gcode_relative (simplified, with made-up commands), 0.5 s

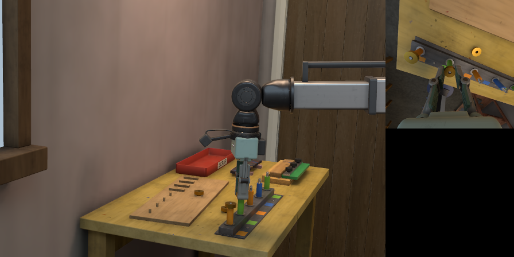R 778 170 853, 0 0 -100, 43 -90 0, 23. Camera 415 1450 1220, 36 -92 -17, -93 -37 4

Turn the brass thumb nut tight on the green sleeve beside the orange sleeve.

G91 G1 X0.0 Y-0.5 Z0.0 A-0.1 B0.0 C6.7 S34.3
